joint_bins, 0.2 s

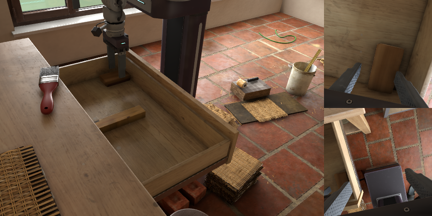R joints -28 28 95 0 57 28, 407 0 268, 0 0 -100, 0 -100 0, 110. L joints 3 48 132 -2 0 -1, 331 203 55, 1 0 -100, 0 -100 0, 69. Torso joints 656. Camera 767 1077 599, -49 -64 -60, -82 57 5

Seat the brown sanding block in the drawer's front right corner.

128 128 128 128 128 128 255 153 129 123 134 132 97 161 128
